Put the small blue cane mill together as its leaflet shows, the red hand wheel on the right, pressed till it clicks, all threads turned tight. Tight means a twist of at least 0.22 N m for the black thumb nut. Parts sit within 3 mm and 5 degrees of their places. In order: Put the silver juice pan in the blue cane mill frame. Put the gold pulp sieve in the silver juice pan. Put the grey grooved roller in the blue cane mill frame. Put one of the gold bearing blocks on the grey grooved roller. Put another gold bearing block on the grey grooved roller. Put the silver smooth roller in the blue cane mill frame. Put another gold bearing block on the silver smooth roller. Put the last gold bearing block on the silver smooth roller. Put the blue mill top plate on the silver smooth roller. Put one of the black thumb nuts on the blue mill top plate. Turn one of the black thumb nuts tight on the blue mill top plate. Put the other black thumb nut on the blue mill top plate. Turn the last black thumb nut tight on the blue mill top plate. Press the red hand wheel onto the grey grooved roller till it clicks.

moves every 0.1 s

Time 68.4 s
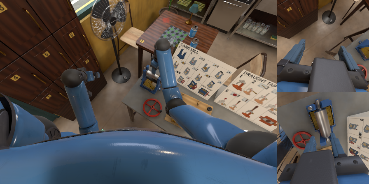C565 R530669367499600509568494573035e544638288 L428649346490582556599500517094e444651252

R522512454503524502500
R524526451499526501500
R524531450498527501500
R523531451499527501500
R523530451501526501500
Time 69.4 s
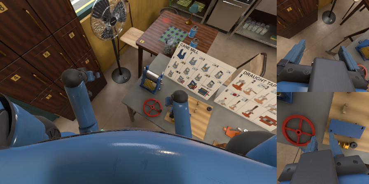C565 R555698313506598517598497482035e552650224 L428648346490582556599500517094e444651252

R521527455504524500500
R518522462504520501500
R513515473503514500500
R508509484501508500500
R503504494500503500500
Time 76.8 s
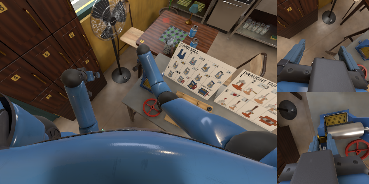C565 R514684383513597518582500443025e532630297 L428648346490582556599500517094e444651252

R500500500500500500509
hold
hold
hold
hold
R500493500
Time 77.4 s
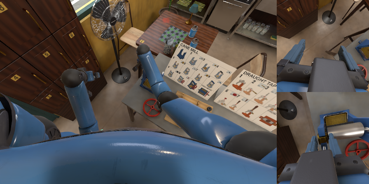C565 R514684383513597518582500443034e532630297 L428648346490582556599500517094e444651252

R500480500
R502466495
R505456488499500501500
R511466474498500501500
R519491458497499501500
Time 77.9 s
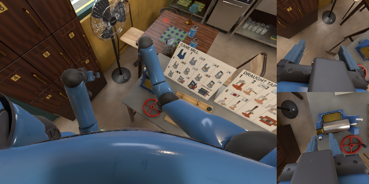C565 R516667377512598517582500443034e534632294 L428649346490582556599500517094e444651252

R523512448496498502500
R523523446496499502500
R522529447496499502500
R522530448496499501500
R522529448496498501500
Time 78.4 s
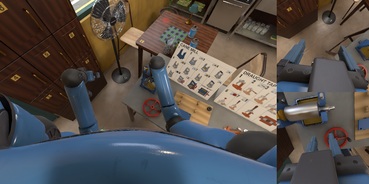C565 R528679348508599512584500445034e544647269 L428648346490582556599500517094e444651252

R522529448496498502500
R522529449496499502500
R521528449496499502500
R521528449497499502500
R522528448497499502500
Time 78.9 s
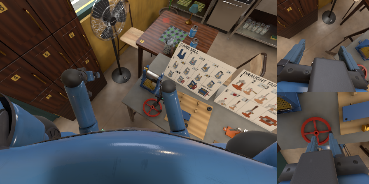C565 R539695319503600505585500448034e552651239 L428648346490582556599500517094e444651252

R521527450496499501500
R519526453497499501500
R516522461498499501500
R512515472498499501500
R507508484
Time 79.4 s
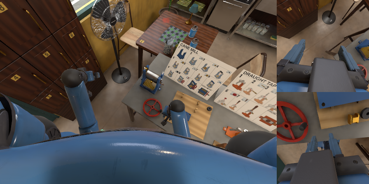C565 R549708296500600500586500449034e553648216 L428648346490582556599500517094e444651252

R503503494
hold
R500500500
hold
B500498500
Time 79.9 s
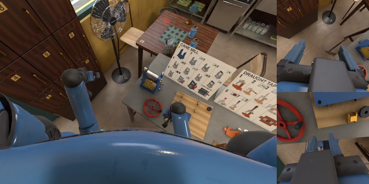C565 R549708294500600500586500450034e553647214 L428648346490582556599500517094e444651252

B498489500
B496476500
B495466501
B494462501
B494462500
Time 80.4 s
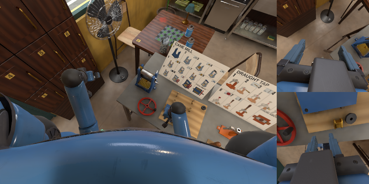C565 R550708294501600500586499450034e556647214 L428649346491582556599500517094e448651251

B495467500
B497477500
B498490500
hold
hold
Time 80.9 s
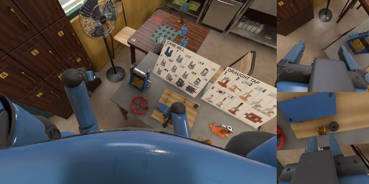C565 R549709294500600500586500449034e552647215 L428648346490582556599500517094e443651252

hold
hold
hold
R503508500
R502515500
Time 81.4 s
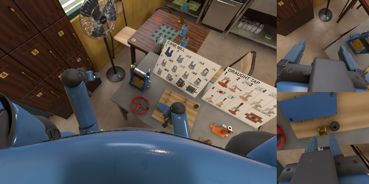C565 R549710295500600500586500449034e552647215 L427648346490582556599500517094e443651252

R500517500
R499518500
R499517500
R500513500
R501507500
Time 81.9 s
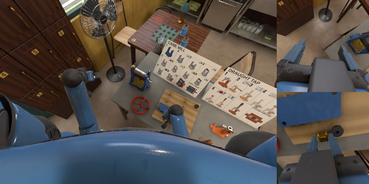C565 R550719294500600500586500449034e553648216 L428648346490582556599500517094e444651252

hold
R500500499
R499500499500500500467
hold
R500499500
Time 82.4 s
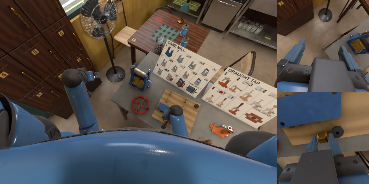C565 R550720294500600500586500449034e553648216 L428648346490582556599500517094e444651252

hold
R501500500
hold
hold
hold
R499488502
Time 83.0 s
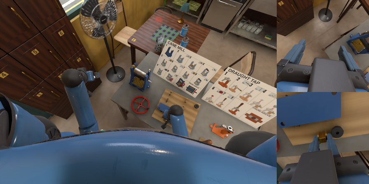C565 R550720294500600500586500450025e553648216 L428648346490582556599500517094e444651252

R497475507
R491469521
R484467535500501500500
R479466545
R478469548500502500500
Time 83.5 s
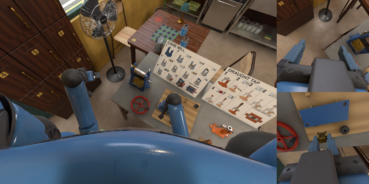C565 R544703309500600500586500449025e553651230 L428648346490582556599500517094e444651252

R478470549
R478469549500501501500
R478469548500502501500
R478469547502502501500
R478469548504501501500
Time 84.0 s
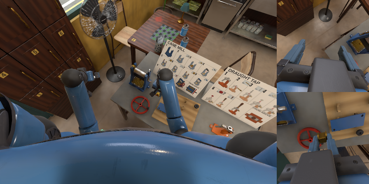C565 R532687336500600501584501446025e548649260 L428648346490582556599500517094e444651252

R478469548505501501500
R478469548505502501500
R478469548504502502500
R479470546502501501500
R481475542499501500500
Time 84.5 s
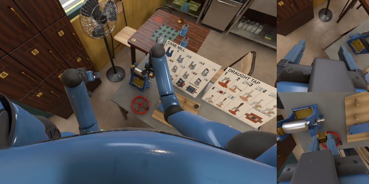C565 R520670363498600507582506444025e540639286 L428648346490582556599500517094e444651252

R487494527496501499500
R494512512494500498500
R499517503496500499500
R500512499
R501506498
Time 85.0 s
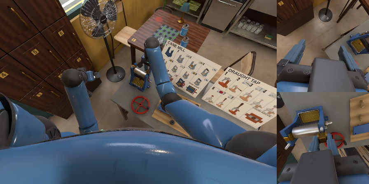C565 R517673371500600500582500443025e537632295 L428648346490582556599500517094e444651252

hold
hold
hold
R499501500
R499502499500501500500
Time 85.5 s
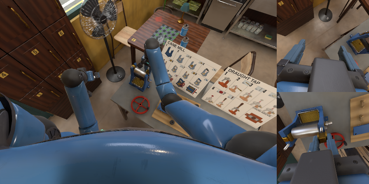C565 R517674371500600500582500443025e537632295 L428648346490582556599500517094e444651252

R500505499
R500510499
R500513500
R500515500
R500514500
